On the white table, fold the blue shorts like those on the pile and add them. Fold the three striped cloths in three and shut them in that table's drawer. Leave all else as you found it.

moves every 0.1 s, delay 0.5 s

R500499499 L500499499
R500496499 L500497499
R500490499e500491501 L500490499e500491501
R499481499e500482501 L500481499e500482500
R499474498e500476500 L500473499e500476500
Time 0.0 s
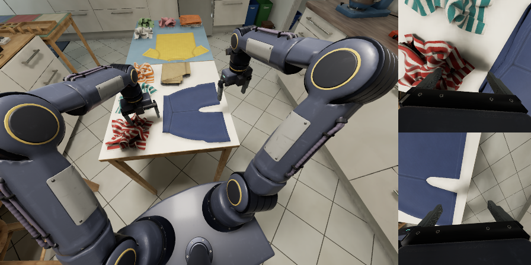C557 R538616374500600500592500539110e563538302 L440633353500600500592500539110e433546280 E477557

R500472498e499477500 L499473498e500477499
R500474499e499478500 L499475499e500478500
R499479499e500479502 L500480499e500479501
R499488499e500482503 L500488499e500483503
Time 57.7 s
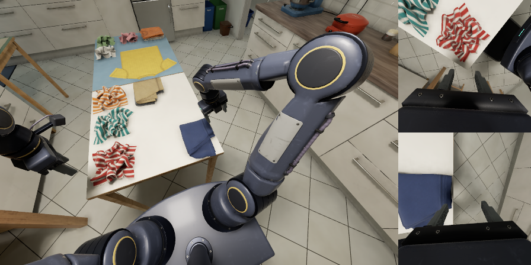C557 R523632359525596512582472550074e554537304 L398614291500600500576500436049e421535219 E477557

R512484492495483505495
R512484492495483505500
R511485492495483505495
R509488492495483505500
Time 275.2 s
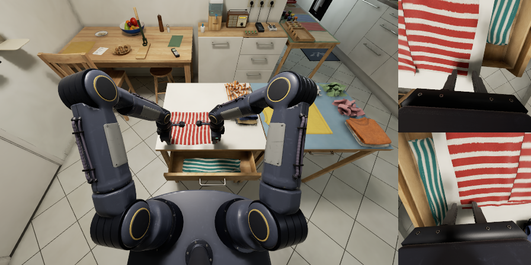C556 R523684359500600503500497600035e560565323 L459684357500600503501503400035e437561318 E500556

hold
hold
hold
hold
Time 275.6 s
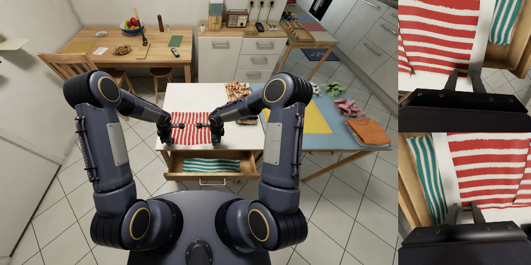C556 R523688358500600503499497600032e559567324 L459687357500600502501502400032e438562319 E500556

L500500499
R500501499 L500501499
R500502499 L500502499
R500502499 L500502499
R501502499 L500502499
R501502499 L500502499
R501503499500500500496 L500503499500500500496
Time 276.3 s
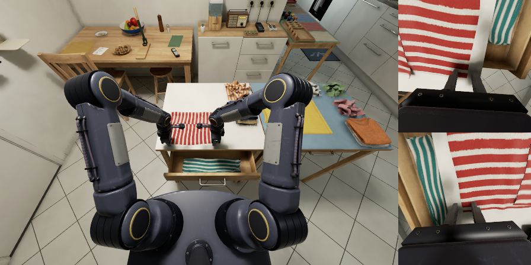C556 R523688358499600503499497600032e559567324 L459688357500600502501502400032e438563319 E500556

R500503499
R500502500500500499492 L500503500500500500492
R500502501 L500502501501500500500
R500502502501500500487 L500502502501500500488
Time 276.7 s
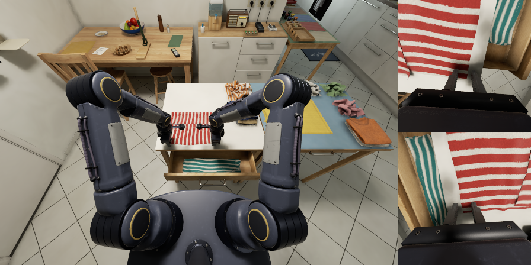C556 R523689358499600503499497600032e559568325 L459689357500600502501502400032e438563320 E500556

R501502501 L500502501
R501502501500500500495 L500502501500501500495
R501502502500501500500 L500502502
R501502502501501500492 L500502502501500500492
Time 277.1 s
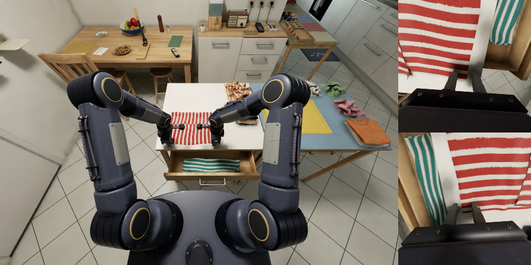C556 R523689359500600503499497600032e558568325 L459689358500600503501503400031e438564321 E500556

R501502502501500500492 L500501503501500500492
R501502503501500500495 L500502503501500500495
R501501504500500500495 L500502504500500500495
R501501503 L499502503
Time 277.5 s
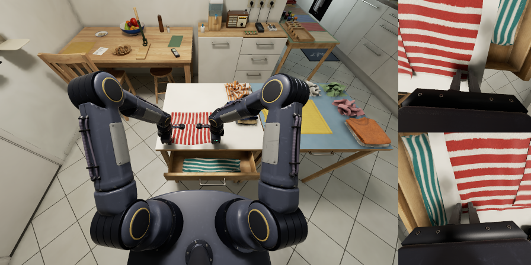C556 R523689360500600504499496600016e558568325 L459689359500600504500504400016e438564321 E500556

R501502502
L499502500
R501502499500500500495
R501501499 L499503498
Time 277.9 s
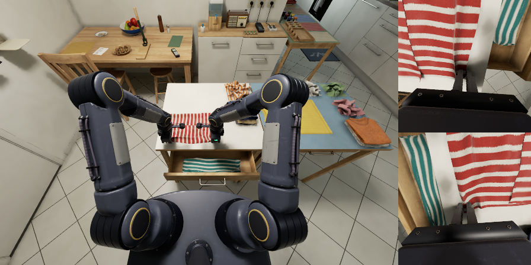C556 R523689361500600505499495600009e558568325 L459689360500600505500505400007e439564321 E500556

L499501498
hold
hold
R501499499 L500499499
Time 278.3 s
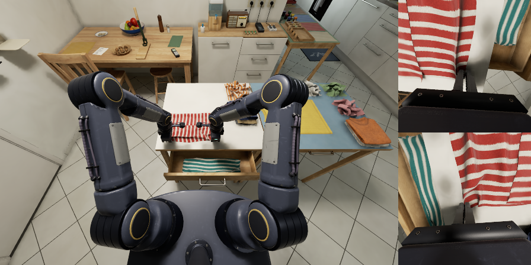C556 R523689362500600505499495600002e558569326 L459688361500600505500505400003e438564321 E500556

R501496500 L500496499
R501492500500500499500 L499494500
R500489501 L499492500
R500488501 L500490500
R500488502500501500500 L500488501
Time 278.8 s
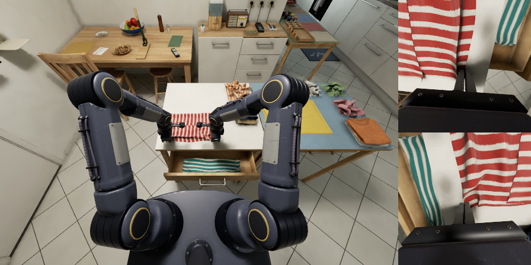C556 R523689362499600505499495600002e558569325 L459688361500600505500505400003e438564321 E500556

R500486503 L500486503
R500484505499500500500 L500485506498499500500
R501482508498500500500 L500482509
R501481511497500500500 L500481511497500500500
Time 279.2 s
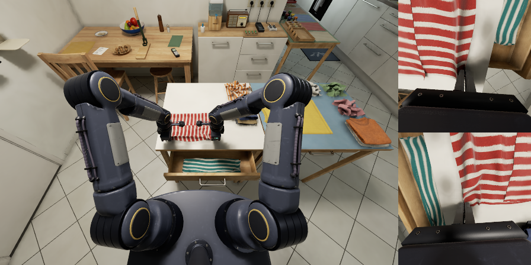C556 R523686362500600505499495600002e559567324 L459686361500600505500505400002e438563319 E500556

R501481513497500500500 L500481513
R501483514497500499500 L500483514498500500500
R501485517 L500485517498500500500
R501487520498500500500 L500487520497500500500
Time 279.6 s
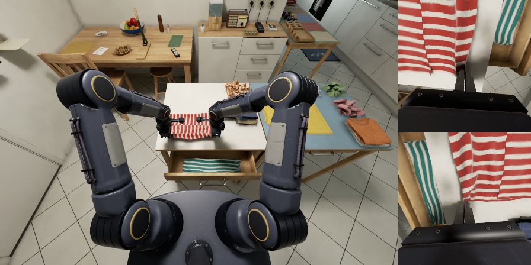C556 R523680364500600504499496600002e560565323 L459681363500600503501503400002e436560317 E500556

R501488524498500500500 L500488524497500500500
R501490526497500500500 L501489526498500500500
R501491524 L501491523498500501500
R501492519498500500500 L500492519498500501500
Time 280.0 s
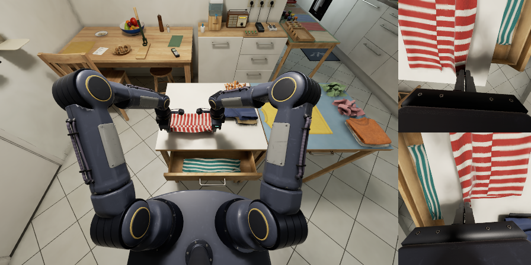C556 R523673370501600500500500600002e562565322 L459673369500600500501500400002e435560316 E500556

R500495510 L500495511
hold
R500499499
hold
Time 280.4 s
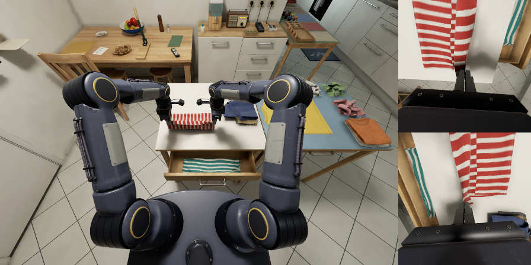C556 R524669380500600496500504600002e561569325 L459668379500600497500497400002e435564320 E500556

hold
R500500501 L500500500
R500501506499500500500 L500501506499500500500
R500502512498500500500 L500502513498500500500
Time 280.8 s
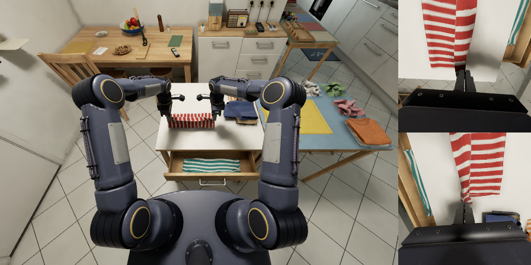C556 R524667384501600495500505600002e560572327 L459667383500600495500495400002e437567322 E500556

R501504518497500500500 L500504518497500500500
R501505521497500500500 L501504521
R501505521497500500500 L501505521498500500500
R500506520 L501506521498500500500
R500508519 L501509519500499500500
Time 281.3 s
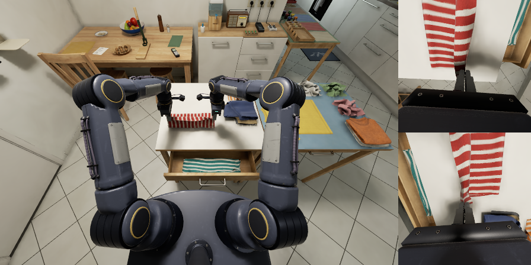C556 R524667385500600495500505600002e560573328 L459667384500600495500495400002e437568323 E500556

R501510517502500500500 L501510517
R501512516 L500512516503500500500
R501514515503500500500 L500514515
R501515513503500500500 L500515513503500500500
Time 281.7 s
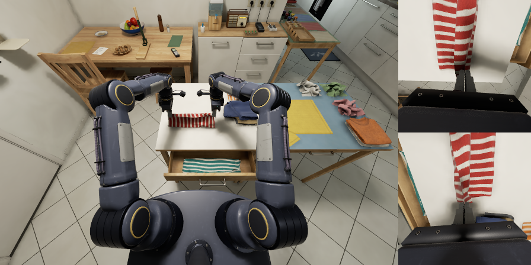C556 R524669393500600490500510600002e556583332 L459669392500600491500491400002e440577329 E500556

R501514510503500500500 L501514510503500500500
R501513507 L500513507503500500500
R500512505502500500500 L500512505
R500511503502500500500 L500512504502500500500
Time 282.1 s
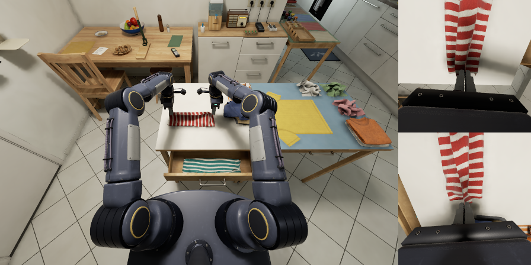C556 R524673401500600491499509600002e551593336 L459673400500600491501491400002e443587333 E500556

R501510503503500500500 L500510503
R501509502 L500509502502500501500
R500508501502500500500 L500507502502500501500
L500503500502500500500
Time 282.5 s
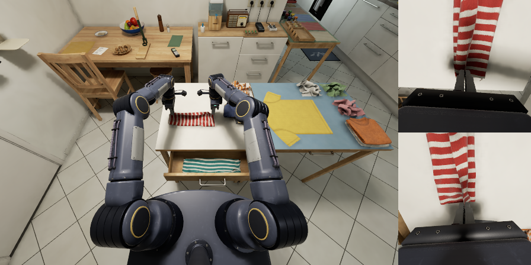C556 R524680406500600494499506600002e548600337 L459680405500600495501495400002e445594335 E500556

hold
hold
hold
hold
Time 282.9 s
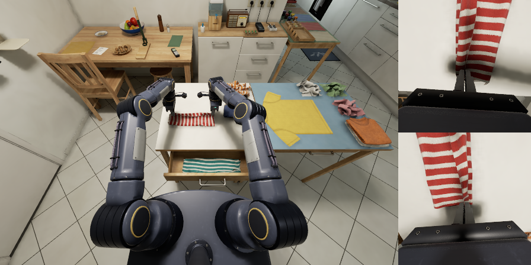C556 R524684408500600497499503600002e548604338 L459684407500600497501497400002e446597336 E500556

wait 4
R501495494499500500500 L500495494499500500500
R500490490498500500500 L500490489498500500500
R500484485497500500500 L500484486497500500500
R500483483497500500500 L500483484497500501500
R500482481497501500500 L500482482497500501500
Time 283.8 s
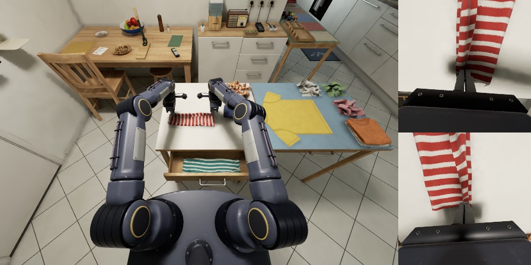C556 R524685408500600498499502600002e548604338 L459685407500600499501499400002e445597336 E500556

R500483479497501500500 L500483479497500500500
R500483474496500500500 L500483474497500500500
R500483470495500500500 L500483469496500500500
R500485467495500500500 L499485466495500500500
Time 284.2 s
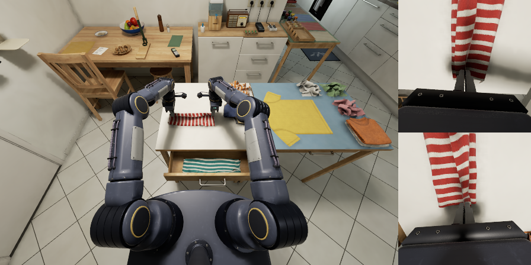C556 R524681404500600495499505600002e549599337 L459681403500600495501495400002e444593335 E500556

R500489467495500500500 L499489466495500500500
R500495469495500500500 L500495468495500500500
R500500472496500500500 L500500471496500500500
R500505474496500500500 L500504474496500500500
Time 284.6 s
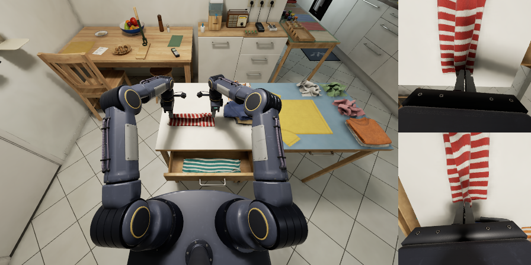C556 R524675396500600491500509600002e554589334 L459675394500600492501492400002e442583331 E500556

R500506477497500500500 L499506476496500500500
R500506482497500500500 L499505482496500500500
R500503488496500500500 L499504488497500500500
R500501497495500500500 L500501497496500500500
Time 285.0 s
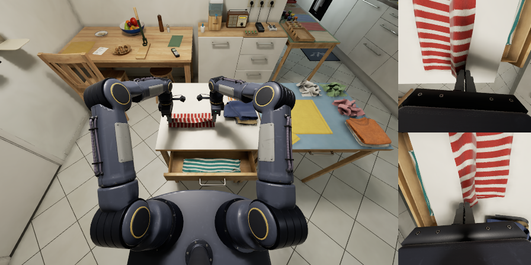C556 R524671383500599485500515599002e558579331 L459671381500599485501485401002e438573326 E500556

R500498506494500500500 L500498505494500500500
R500496515494500500500 L500495513493500500500
R499494520493500500500 L499495518493500500500
R499494522493500500500 L499495520493500500500
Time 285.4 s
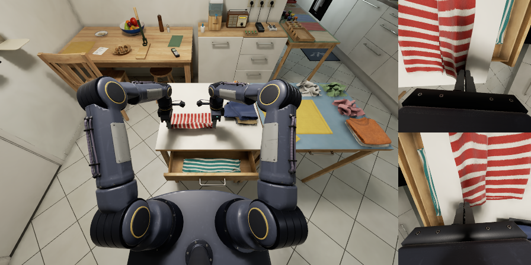C556 R523674375500598481500519598002e560576329 L459673373500598480501480402002e437571325 E500556

R500496521494500500500 L500496520494500500500
R500499520499500500500 L500499519499500500500
R500503519503500500500 L500502518503500500500
R500505519506500500500 L499505516506500500500
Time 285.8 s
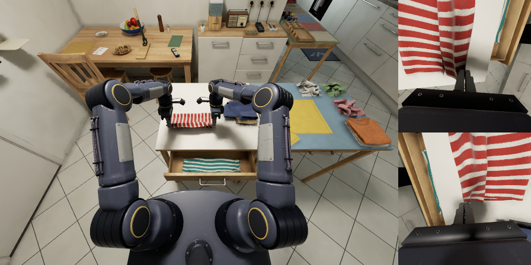C556 R523673379500596472500528596002e558581332 L459673376500596472501472404002e438575327 E500556

R500508519506500500500 L500508516506500501500
R500509517506500499500 L500509515506500501500
R500510514506500499500 L500510514506500500500
R500509512506500500500 L499509512506500500500
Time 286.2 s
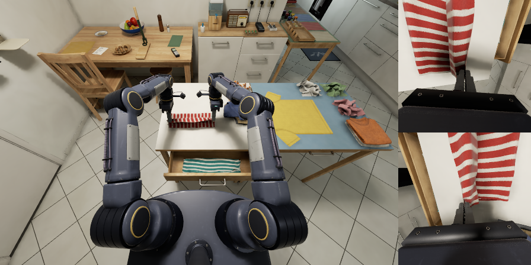C556 R523672388500594467500533594002e551594336 L458672385500594467500467406002e442586332 E500556

R500509510506500500500 L499510509506500500500
R500511509506500500500 L500510508506500500500
R500511507506500500500 L500510507506500500500
R500511506506500500500 L500510507506500500500
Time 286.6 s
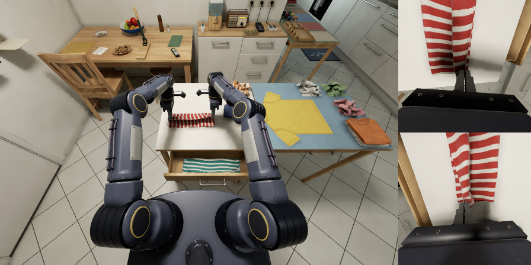C556 R523676396500597475500525597002e546601337 L458675392500597475501475403002e444590334 E500556

R501510506506500500500 L500510506506500500500
R500508506506500500500 L499509505506500500500
R500507505506500500500 L500507504505500500500
L500503503504500500500
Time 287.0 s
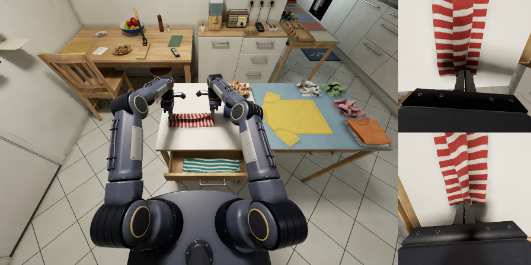C556 R523680400500598482500518598002e545604337 L458680396500598482501482402002e444592335 E500556

hold
L500499499
hold
hold
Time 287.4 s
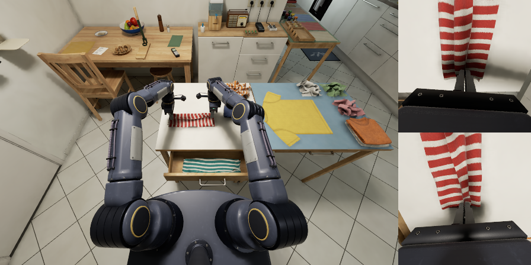C556 R522684403500600490500510600002e546603337 L458684399500600491501491400002e443592335 E500556

R501500498 L500500499
R501501498
L500501499
R500501499 L500501499
R500501499 L500501498
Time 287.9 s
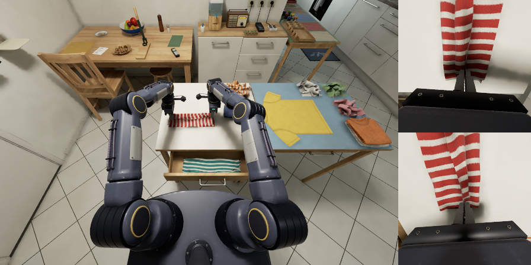C556 R522685404500600492500508600002e547602337 L458685400500600493501493400002e443592334 E500556

R500501498501500500510 L500500498500500500507
R500500498501500500507 L500500499
R501499499
hold
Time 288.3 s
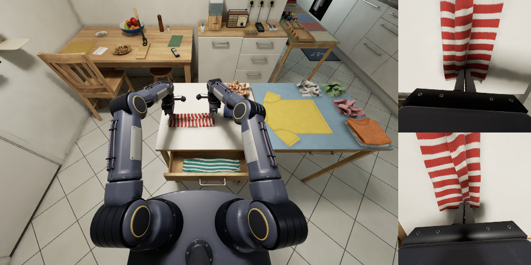C556 R523685404500600492500508600002e547602337 L458685400500600493501493400002e443592335 E500556

hold
R500499498 L500498499
R500499498500500500507 L500497499500500500507
R500500500501500500500 L501497501501500500500
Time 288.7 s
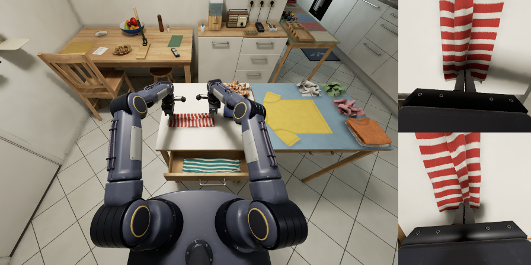C556 R522686404500600493500507600008e547602337 L458686400500600493500493400002e443592335 E500556

R500501502502500500514 L501499502502500500509
R501501503 L500501503502500500500
R501501503502500500508 L500501504502500500508
R500501503502500500500 L500501504502500500500
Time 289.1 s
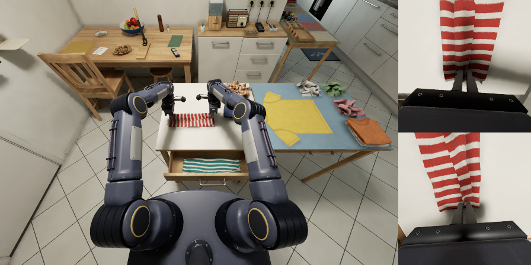C556 R523686404500600493500507600007e547602337 L458686400500600493501493400015e443593335 E500556

R500501503503500500507 L500501503503500500508
R500501503 L500501503
R501500502502500500507 L500501504502500501508
R501500503502500500500 L501501504502500500500
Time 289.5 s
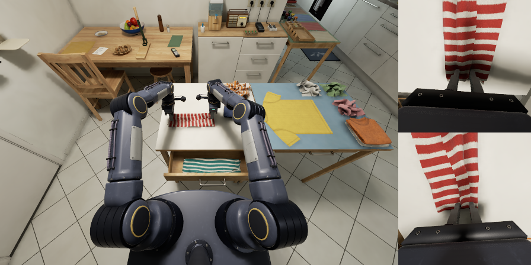C556 R523687405500600495500505600028e547603338 L458686401500600495501495400031e443593335 E500556

R501500503503500500507 L501501503503500500508
R500501503 L500500503
R500500502502500500500 L500500504502500500500
R500500503502500501500 L500500504502500500500
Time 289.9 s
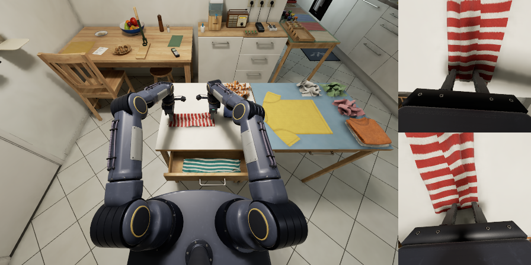C556 R522687407500600498500502600042e547603338 L458687403500600498501498400047e443593335 E500556

R500500503502500501500 L500500503503500500500
R501501501502500500500 L500500501
R500501499 L500500500
hold
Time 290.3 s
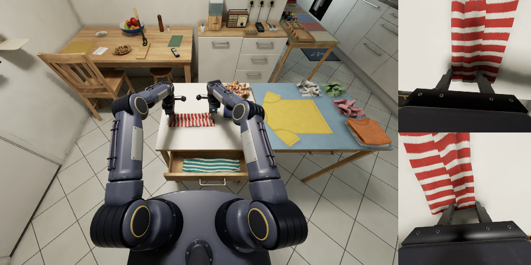C556 R523688409500600501500499600050e547604338 L458687405500600501501501400056e443594335 E500556

hold
hold
hold
R500494498 L501493498
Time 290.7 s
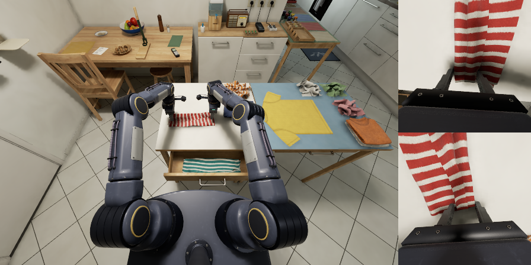C556 R523688410500600503500497600050e547604338 L458688407500600503501503400056e443594335 E500556

R499487498501500500500 L502487498501500500500
R498483497502500500500 L503484497
R498485496502499500490 L503486496502500500489
R496489495502500500500 L504490494502500500500
R493493492502500500481 L505493493502500500478
R489496489502500501500 L508496489502500500500
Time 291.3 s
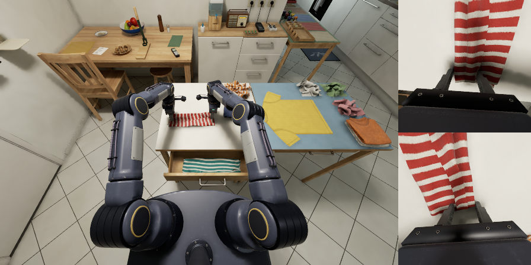C556 R522688410500600503500497600050e547603337 L458687406500600503501503400056e443594335 E500556

R488497487503500500487 L509497486503500500473
R486497486503500500500 L511497483
R484497485502500500490 L511497483502500500490
R484498486502500500500 L511498485503500500500
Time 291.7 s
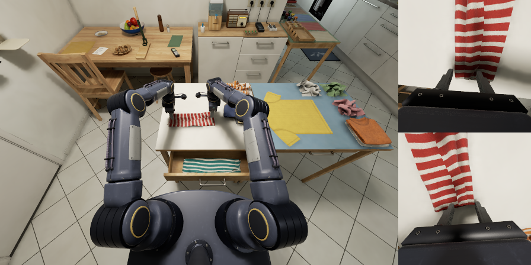C556 R521682409500600506500494600049e548597336 L459682405500600506501506400056e443588333 E500556

R484499487502500500496 L512499486503500500496
R484501488502500500500 L511502487
R483504488502500500495 L512505489501500500493
R485508490 L510507491
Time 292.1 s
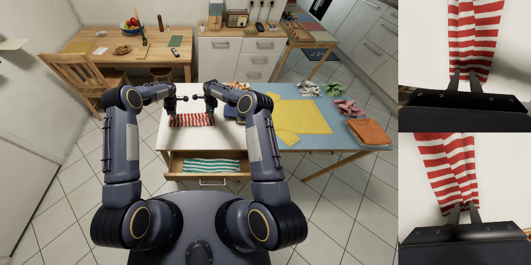C556 R516681405500600509500491600022e548590335 L463681400500600509501509400023e443581331 E500556

R489509493 L508508493501500500500
R495509496 L504509496
R498508498 L502508499
R500507500 L500507500
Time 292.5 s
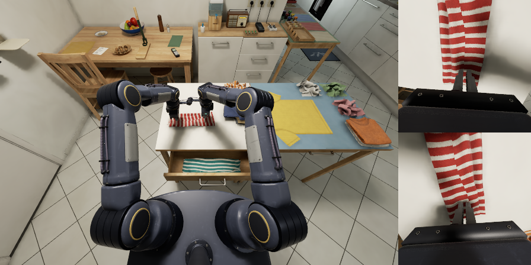C556 R510681400500599512500488599005e545585333 L467681395500599512501512401007e445576329 E500556

R501505500501500500500 L500505500
R501503499 L500503499
hold
hold
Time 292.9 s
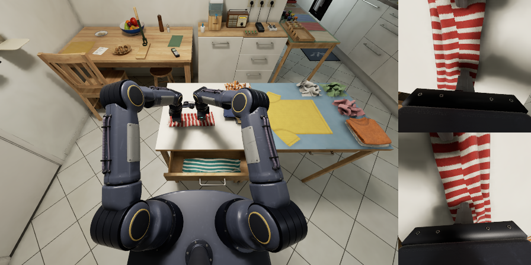C556 R505685397500599513500487599000e542586333 L471684393500599513501513401000e447576329 E500556

hold
hold
R500500499 L501500499
R500501500500500500510 L501501499501500500510
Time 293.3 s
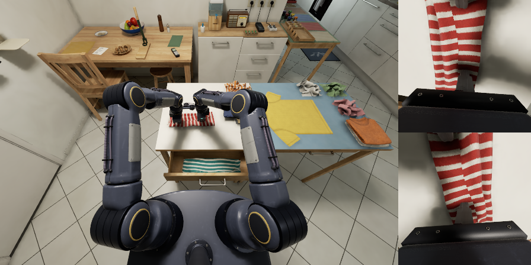C556 R505687397500599514500486599000e542587333 L471687393500599513501513401000e447578330 E500556

hold
R500501499 L500501499
R500501499 L500501499
R500502499 L500501499
L500501500
R501501500500500501508 L500501501499500500510
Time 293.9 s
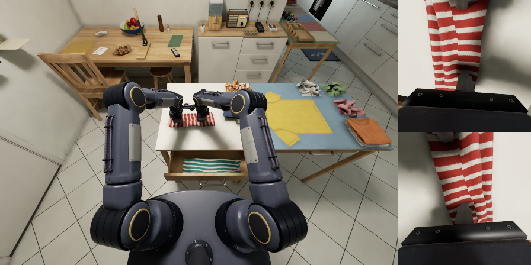C556 R505688397500599514500486599000e541587333 L471688393500599514501514401000e447578330 E500556

R501501502 L500501503
R501501503499500500509 L500501504499500500509
R501501505 L500501505
R500501504499500500509 L500501504499500500510
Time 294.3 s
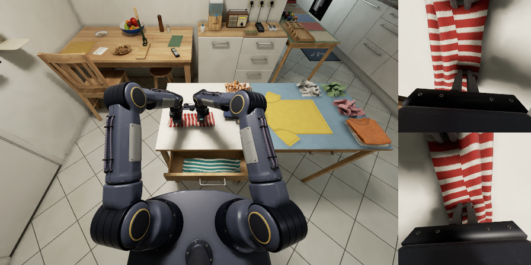C556 R505688397500599514500486599010e541588334 L471688393500599514501514401010e447578330 E500556

R501501505 L500500505
R501501504499500500510 L500500505499500500510
R501500505 L500500506
R500501504499500499509 L500501505500500500510
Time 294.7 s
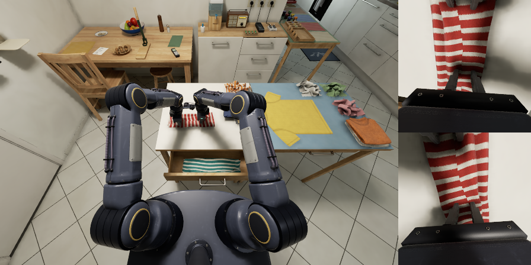C556 R505688399500599513500487599027e542589334 L471688395500599513501513401029e447580331 E500556

R500500505 L500500505500500500500
R500500504500499500509 L500500504499500500510
R500500505 L500500505
R500501504499500500509 L500501505500500500509
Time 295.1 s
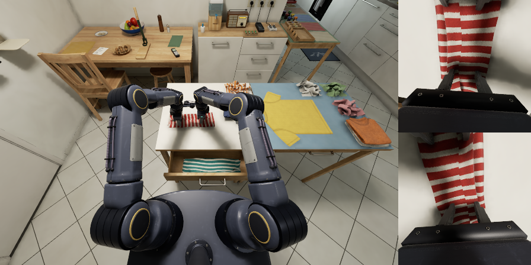C556 R505688401499599512500488599046e541592335 L471688397500599511501511401049e448582332 E500556

R500501505 L500500505500500500500
R500500504499500500509 L500500505499500501510
R501500505 L500500506
R501501505 L501500505
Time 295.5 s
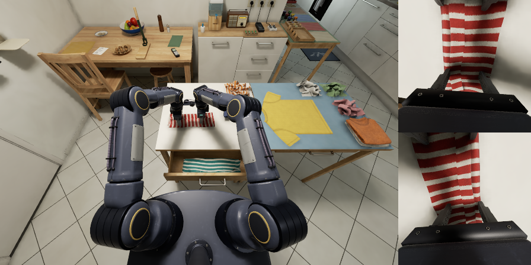C556 R505688403500599511499489599064e540595335 L471688399500599510501510401069e448584333 E500556

R501500505500500500500 L500500505500500500500
R500500504 L500500504
L500500502
hold
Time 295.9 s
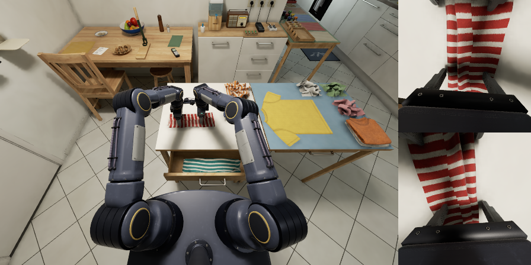C556 R505688405500600509500491600082e539598336 L471688402500600509501509400088e448587334 E500556

hold
R501496498 L500496499500501500497
R501492498500500500497 L499492498500501499496
R501490497499500500497 L499489497
